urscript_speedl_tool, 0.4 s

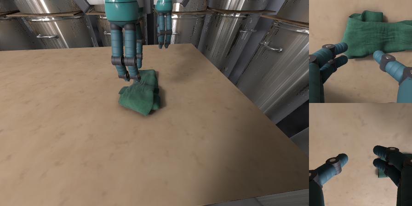R 29 144 484, 1 100 -1, 17 -1 -99, 40, tips 0 -29 145, 12 28 146, -12 28 147. L -45 129 242, 1 100 0, 14 0 99, 40, tips 0 29 145, 12 -28 146, -12 -28 147. Base. Head -42 45. Camera 1035, 0 71 71, 100 0 0

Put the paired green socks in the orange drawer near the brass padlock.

speedl(in_tool([0.000, 0.000, 0.000, 0.00, 0.00, 0.00]), a=5) # right
rq_move(176) # right
set_thumb([0.000, 0.000, 0.000]) # right
set_index([0.000, 0.000, 0.000]) # right
set_middle([0.000, 0.000, 0.000]) # right
speedl(in_tool([0.000, 0.047, -0.008, 0.00, 0.00, 0.00]), a=5) # left
rq_move(173) # left
set_thumb([0.000, 0.000, 0.000]) # left
set_index([0.000, 0.000, 0.000]) # left
set_middle([0.000, 0.000, 0.000]) # left
set_base([0.000, 0.000, 0.000])
set_head([0.00, 0.00])
